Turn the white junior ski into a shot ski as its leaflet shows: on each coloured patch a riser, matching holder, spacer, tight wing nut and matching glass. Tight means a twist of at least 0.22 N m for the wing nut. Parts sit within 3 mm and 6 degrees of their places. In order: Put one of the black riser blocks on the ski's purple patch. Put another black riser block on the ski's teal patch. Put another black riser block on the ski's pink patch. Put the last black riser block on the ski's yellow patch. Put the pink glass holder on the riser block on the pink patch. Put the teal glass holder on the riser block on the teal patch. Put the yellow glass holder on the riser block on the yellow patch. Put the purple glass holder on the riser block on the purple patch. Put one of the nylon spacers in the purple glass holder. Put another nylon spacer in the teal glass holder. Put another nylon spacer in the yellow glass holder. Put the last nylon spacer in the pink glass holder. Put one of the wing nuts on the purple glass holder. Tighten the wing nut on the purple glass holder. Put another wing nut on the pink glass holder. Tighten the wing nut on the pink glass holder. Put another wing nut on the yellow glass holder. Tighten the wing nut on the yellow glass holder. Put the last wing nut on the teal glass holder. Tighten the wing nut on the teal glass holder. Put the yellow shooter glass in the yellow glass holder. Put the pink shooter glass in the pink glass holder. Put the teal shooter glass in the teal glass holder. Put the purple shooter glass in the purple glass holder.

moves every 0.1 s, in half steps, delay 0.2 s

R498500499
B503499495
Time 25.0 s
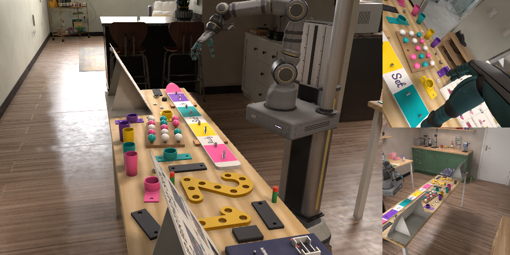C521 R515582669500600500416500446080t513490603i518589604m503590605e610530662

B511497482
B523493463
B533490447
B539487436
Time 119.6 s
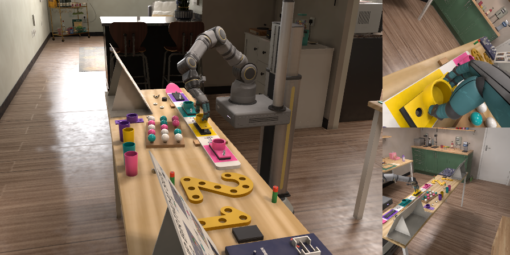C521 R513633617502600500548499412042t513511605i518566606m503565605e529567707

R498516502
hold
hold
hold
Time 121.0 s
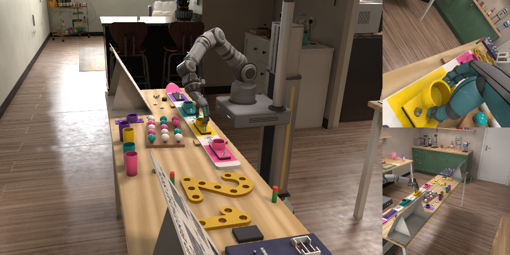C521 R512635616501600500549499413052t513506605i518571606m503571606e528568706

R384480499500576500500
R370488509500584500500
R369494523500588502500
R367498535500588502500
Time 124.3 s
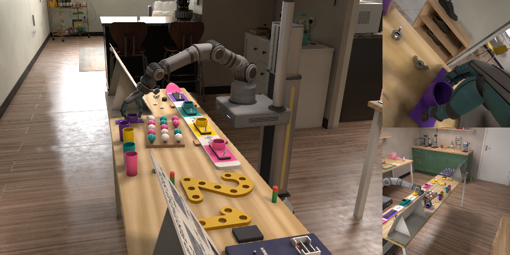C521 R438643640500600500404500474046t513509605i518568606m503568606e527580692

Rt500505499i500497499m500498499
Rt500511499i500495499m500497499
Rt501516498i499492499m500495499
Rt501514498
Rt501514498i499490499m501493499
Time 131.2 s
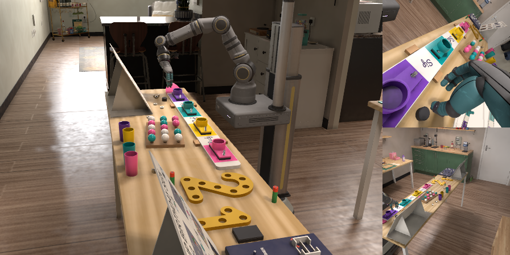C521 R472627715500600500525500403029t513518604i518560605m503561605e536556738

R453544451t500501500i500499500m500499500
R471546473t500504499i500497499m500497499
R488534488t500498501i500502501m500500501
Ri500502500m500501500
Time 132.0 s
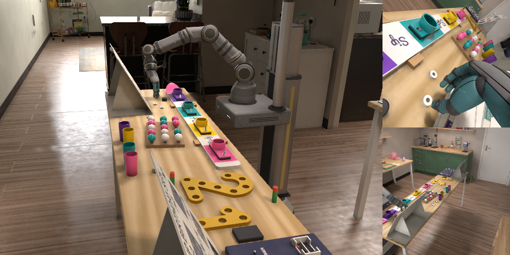C521 R458636701500600500524500403025t513520605i518558605m503559605e523566735

R500514500
R500530500
R500544500
R500548500
R500542502
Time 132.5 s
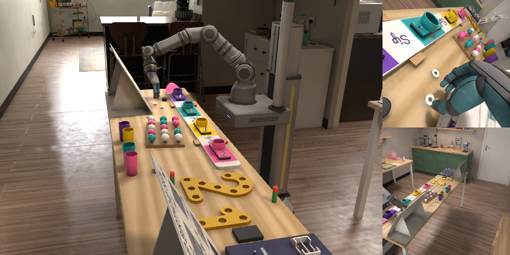C521 R458638701500600500524500403026t513520604i518558605m503559605e523567735

R500534502t500503500i500498500m500498500
R500524502t500505500i500496500m500495500
R500518500
Rt500504500i500496500m500495500
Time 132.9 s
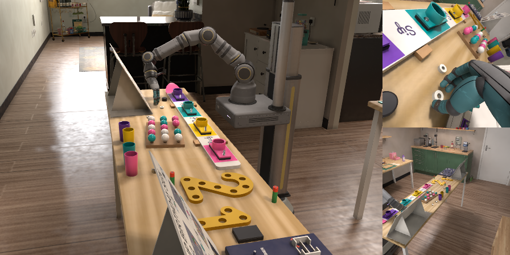C521 R458645701500600500525500403024t513521604i518558605m503558605e521569735

Rt500504500i500496500m500495500
R500504500t500504500i500496500m500495500
Rt500503500i500496500m500495500
Rt500500499i500495500m500501500
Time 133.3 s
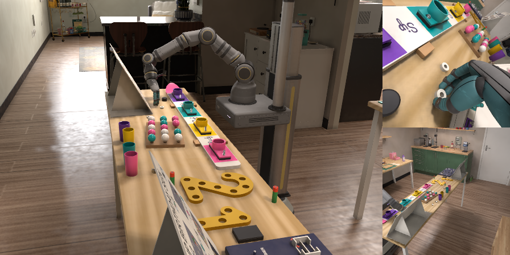C521 R458646701500600501524501403015t513524605i518553605m503552605e520569736

Rt500505498i500499499m500499499
R500492500t500510498i499497499m500498499
R502470502t501512497i499497498m500496499
R508440504i499496499
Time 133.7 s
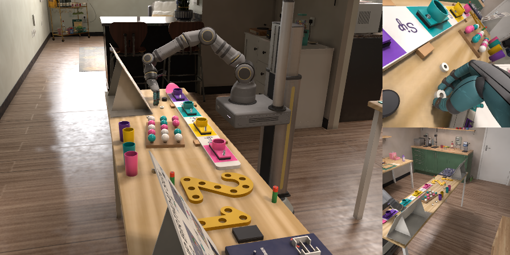C521 R458647701500600500524500403014t513524604i518551605m503551605e520569735

R520410510i500494498m501495498
R542402519
R571412530
R597438542
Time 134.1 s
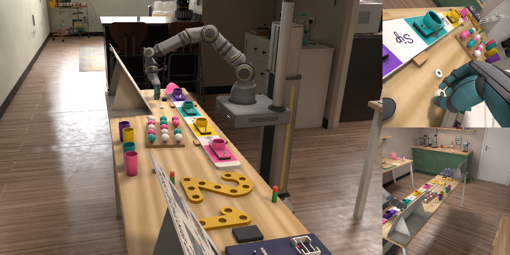C521 R460637702500600500524501403012t513527604i518552605m503551606e523566736

R613466549
R615492549
R607516545
R583532536
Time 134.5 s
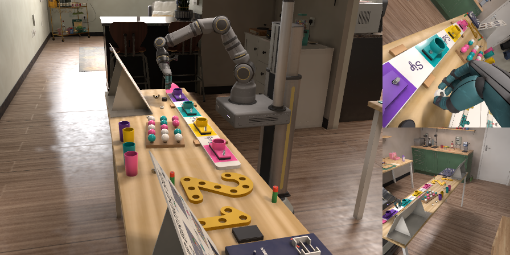C521 R475627708499600500524501403012t513527604i518552605m504551605e537555736

R553544523
R526540511
hold
R502512502
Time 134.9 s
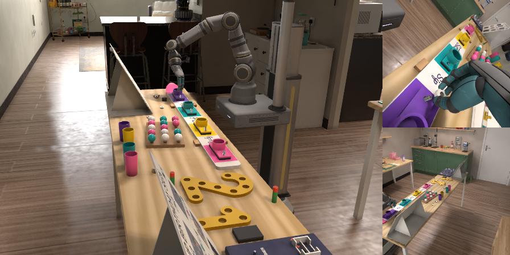C521 R488632713499600500524500403012t513527604i518551605m504551605e549550735

hold
R498502500502500500500t499508498
hold
hold
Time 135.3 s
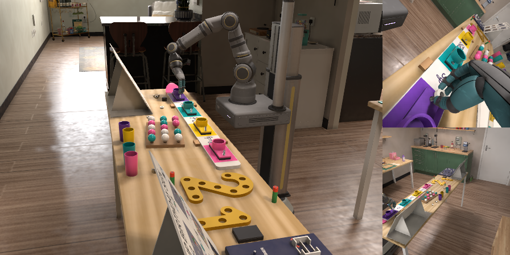C521 R489634714500600500524500403012t513527604i518551605m504551605e548550736

R500502502496500500500
R498506504492500502500
R498510504
R498512502
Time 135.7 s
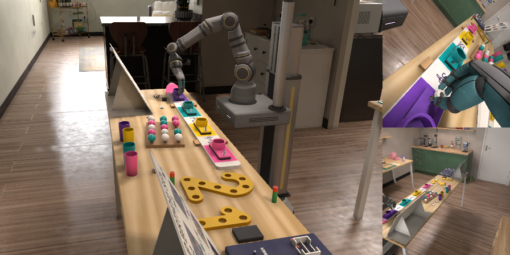C521 R489635714500600500524500403012t512526604i518551605m504551605e548550736

R500514500498500500500t501509497
R500516500
R500518500
R500518500
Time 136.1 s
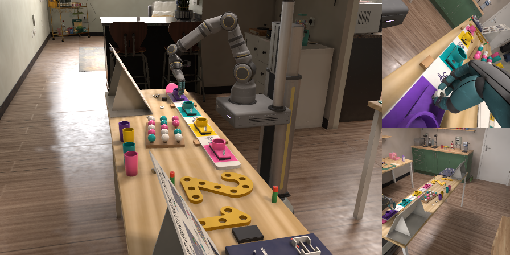C521 R489637714499600497524498403012t513526604i518551605m504551605e547550736

R500516500
R500512500
hold
hold
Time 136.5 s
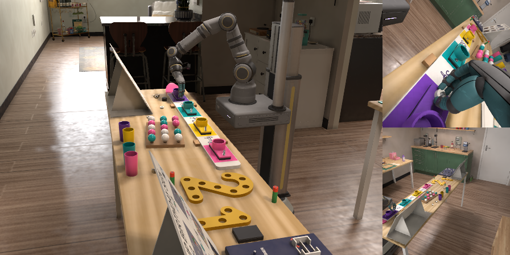C521 R489640714499600497524498403012t513526604i518551605m504551605e546551737

R498502500
hold
hold
hold
Rt500504499i500497499m500498499
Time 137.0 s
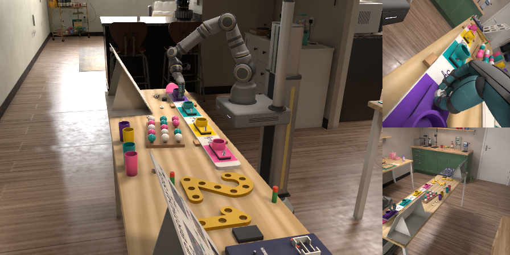C521 R489640714499600497524498403012t513526604i518551605m504551605e545551737

R500500500500498500500t499500500i500499500m500499500
Rt500499500i500501500m500501500
R500498500500496500500t500498500i500502500m500502500
Rt500498500i500502500m500503500
R498492500t500497500i500503500m500503500
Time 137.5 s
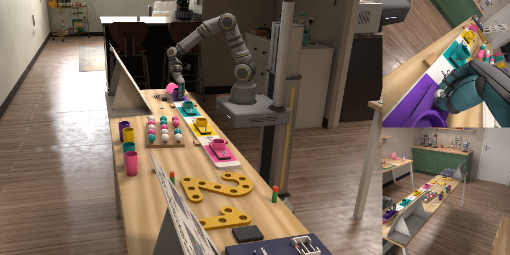C521 R489640714499600498525498403014t513525604i518552605m503552606e545551737

R498476500t500497500i500503500m500503500
R496456498t500498500m500503500
R484438482t500498500i499503500m500503500
R467432463
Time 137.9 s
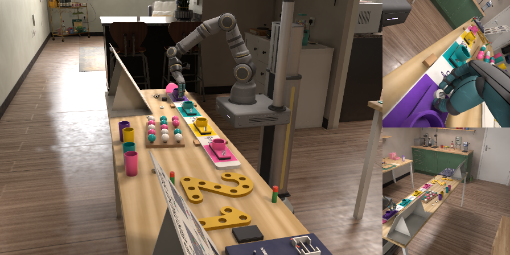C521 R489639714499600498526498404020t513522604i518555605m503555606e546551737

R446444435502502500500
R432464418504502498500i500501500
R424486406
R424504406
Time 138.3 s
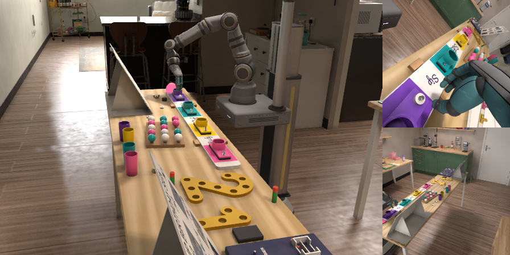C521 R485629709499600498526498403024t513521604i518558605m503558606e546551735

R432522416502502500500
R442536431
R461544453
R477546473500502502500
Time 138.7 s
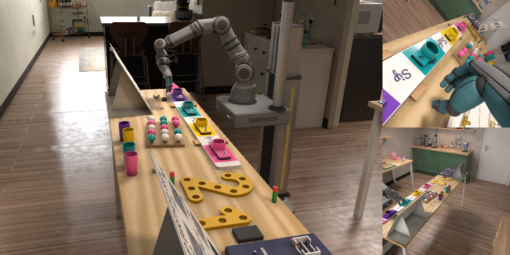C521 R473628694500600500526500403025t513521604i518558605m503558606e535556733

R492534490
hold
hold
hold
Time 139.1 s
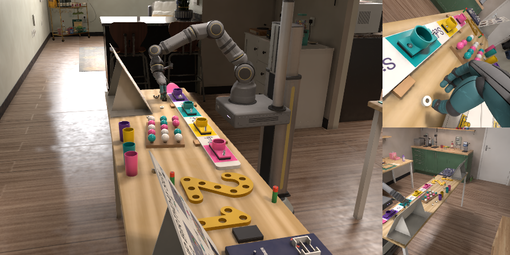C521 R467635688500600501525501403025t513521604i518558605m503558606e529561732

hold
R500514500e496504492
R500530500
R500544500
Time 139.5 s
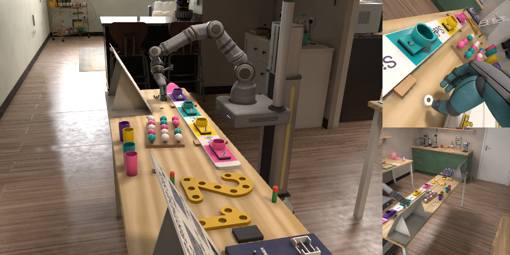C521 R468636688500600501524501403025t513521604i518558605m503558606e529561732

R500546500
R500542500
R500534500t500502500i500498500m500496499
R500526500t500504500i500495500m500494499
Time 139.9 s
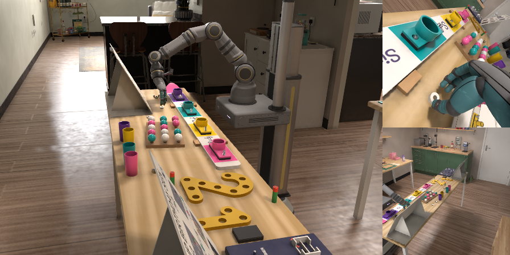C521 R468642688500600501524501403025t513521604i518558605m503558606e527562731

R500518500
Rt500504500i500495500m500495500
R500504502t500503500i500495500m500496500
Rt500501500i500495500m500498500
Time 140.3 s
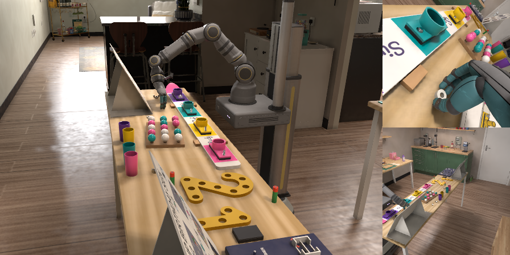C521 R468646688500600501524501403017t513524604i518554605m503553605e525564731

Rt500498500i500494500m500501500
Ri500494500
Ri500493499
R498492502i500491499
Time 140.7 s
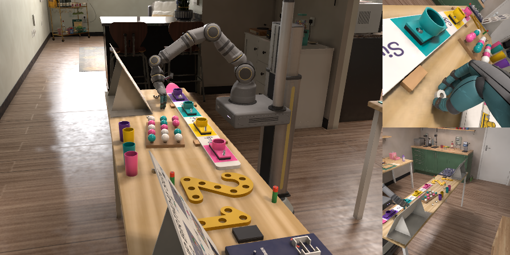C521 R468646688500600500524500403015t513523604i518551606m503552605e525564731

R500472502t500503500i500495499m500499500
R506440494t501508498i499495498m500498499
R522412483t501510498m500497499
R543406465t501506499i500498499m500499500
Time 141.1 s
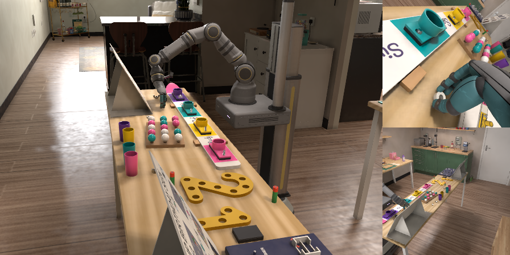C521 R468644688500600500524501403015t512522605i518546606m503552605e526563731

R567416446i500496498
R584438428i500495498m500499500
R598462418t501506499
R604482414t501507498i499494498
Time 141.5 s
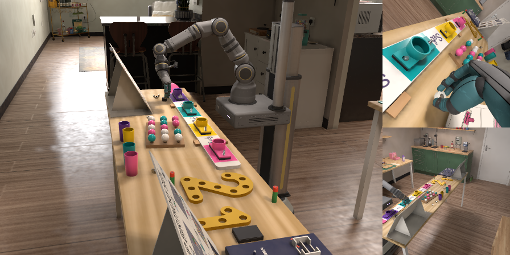C521 R475630682499600501524501403013t512524604i518548606m503551605e534557730

R606496413t501508498
R600508418t501509498i499493498m500498499
R590520426
R571530442t501507498i500494498
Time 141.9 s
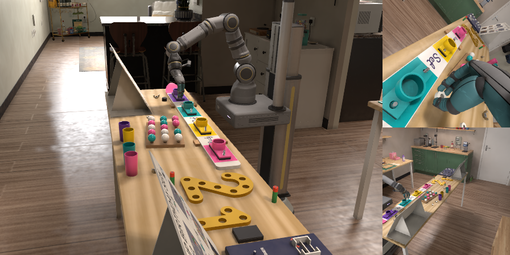C521 R491627668499600501524501403012t513524604i517548606m503551605e545551726

R545540463t501506499m500499500
R524538481
Ri500495498
Rt501507498
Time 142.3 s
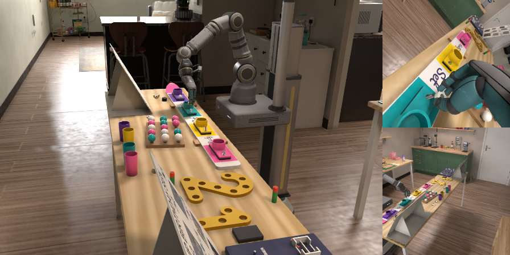C521 R502632658499600501524501403012t512524604i518547606m503551605e550550724

hold
hold
R498500502
hold
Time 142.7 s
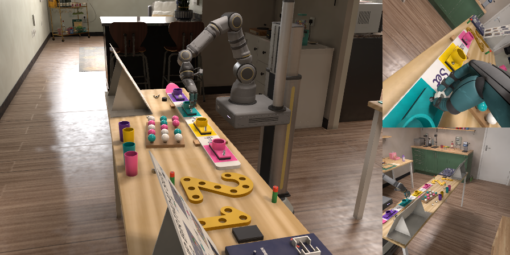C521 R503634658500600501524501403012t512524604i518547606m503551605e549550724

hold
R498500500
R498502500
hold
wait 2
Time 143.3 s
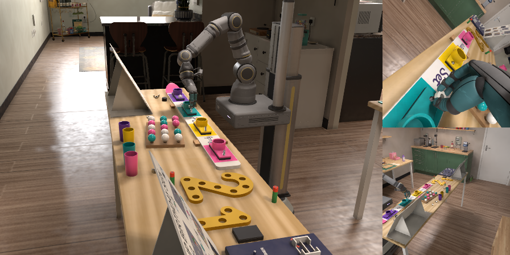C521 R503635658500600501524501403012t512524604i518547606m503551605e548550724

R502500500494500504500
R504502502490500506500
R504504502490500506500
R502504502494500504500
R498506502
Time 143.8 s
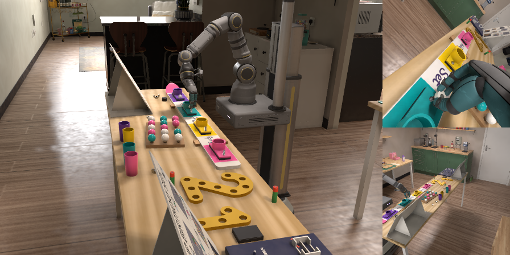C521 R503635657498600498524499403012t512524604i518547606m503551605e549550724

R498510500
R498514502
R500516500
R500516500
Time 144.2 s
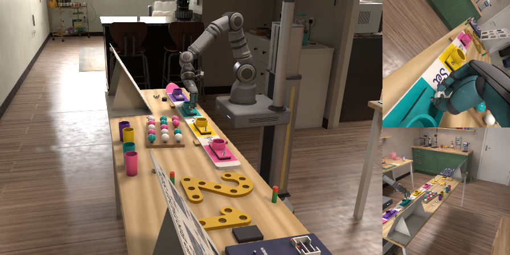C521 R503636658496600496524497403012t512524604i518547606m503551605e549550724

R500516500
R500514502
R500512502
Rt502506499m500498499
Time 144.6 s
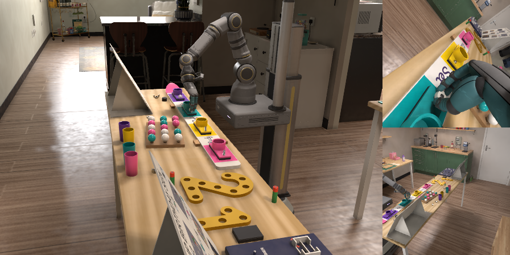C521 R503639657496600496524497403012t512524604i518547606m503551605e548550724

hold
hold
Rt501503499i499498499m500499499
R498502502500498500500t500500499i500501500m500500501
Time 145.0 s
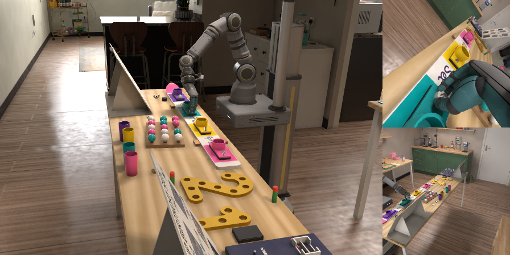C521 R503640658496600496524497403012t513524604i518547606m503551605e547550724

R498500502500496500500t500499500m500501500
Rt500498500i500502500m500502500
R498498500t500498500i500502500m500503500
R500494500t500497500i500503500m500504500
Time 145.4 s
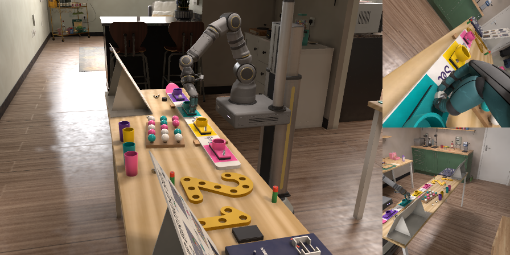C521 R503640658496600496525497403014t512523604i518548606m503551606e547551724

R500474500500502500500t500495500i500509500m500505500
R494454500500508500500t500498501i500507500m500503500
R468438497500526500500t500498501i500507500m500503500
R436436494502546498500t500501500i500503500
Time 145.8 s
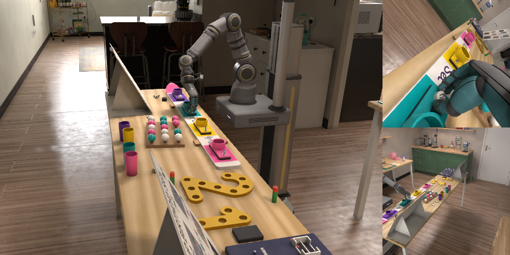C521 R503639658496600496526497403021t512520604i518552606m503555605e547550724

R404448490502562496500
R382464489502570496500
R370480487502574496500
R366492485502574498500
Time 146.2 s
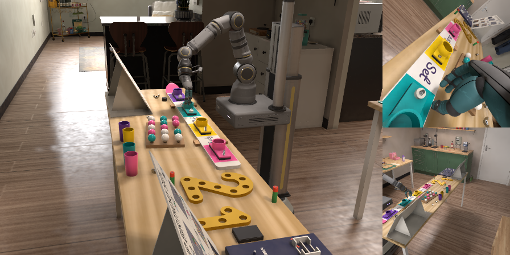C521 R496629657496600498506498400026t512520604i518559606m503558605e550549724

R366502485500576498500
R370510485500574498500
R382522487500570498500
R400532488500560498500
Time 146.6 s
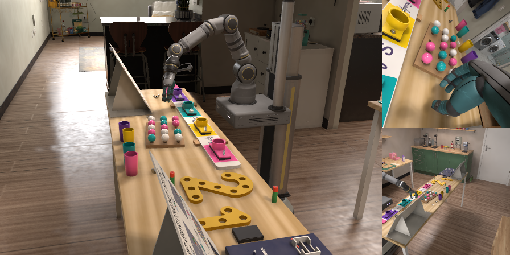C521 R475627655499600500465500406026t512520604i518559606m503558605e543553721

R430542492500548500500
R456544497500534500500
R480534498500520500500
hold
